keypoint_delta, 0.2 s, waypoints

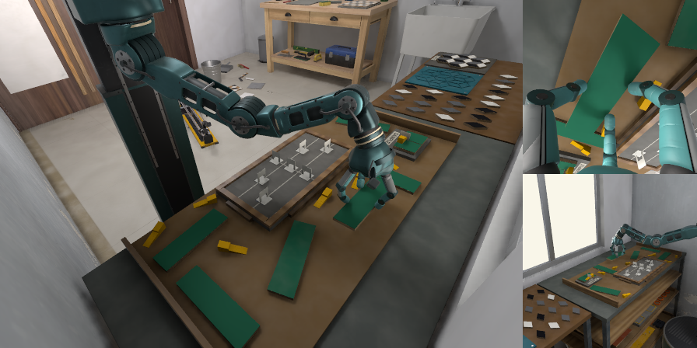R 222 486 483, -1 100 2, -71 -2 70, 68, tips 0 -48 152, 34 20 152, -34 20 152. Base. Camera 563, -4 64 77, 100 7 0

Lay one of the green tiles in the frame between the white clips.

R442485516476502516508495504t500514498i492495498m508495497 B500500500
